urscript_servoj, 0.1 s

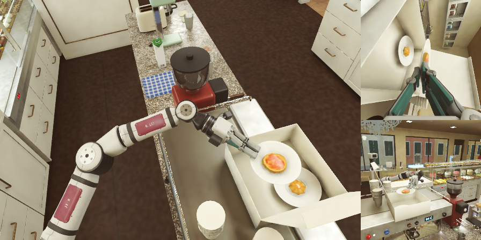R joints 30 71 -92 59 17 53 151, 312 -722 142, -69 -66 -29, -22 -20 96, 3. Torso joints 546. Camera -39 -464 827, 62 -8 -78, -25 -96 -10
servoj([0.5291, 1.2376, -1.6136, 1.0280, 0.2890, 0.9274, 2.6329])
rq_move(248)
set_torso([0.546])

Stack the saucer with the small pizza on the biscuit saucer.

servoj([0.6266, 1.2335, -1.5718, 0.9723, 0.3079, 0.8478, 2.6031])
rq_move(255)
